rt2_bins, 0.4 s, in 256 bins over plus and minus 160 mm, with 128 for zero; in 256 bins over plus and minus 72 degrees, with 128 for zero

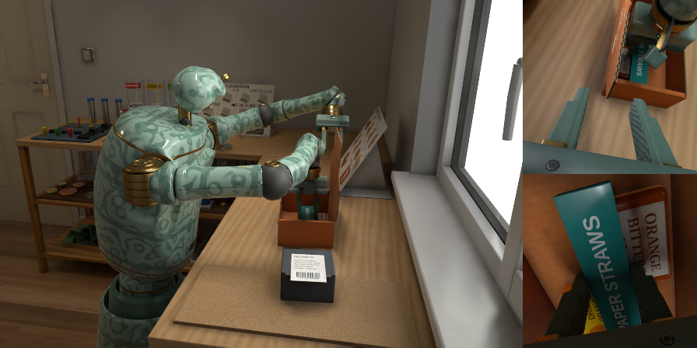R 518 60 39, 2 -12 -99, 100 8 1, 39. L 577 262 204, 5 -74 -68, -100 -8 1, 40. Base. Camera 591 -1223 610, -16 93 -32, 99 17 1

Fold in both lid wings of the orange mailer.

0 128 128 129 128 128 128 129 128 128 128 128 128 128 161 128 128 128
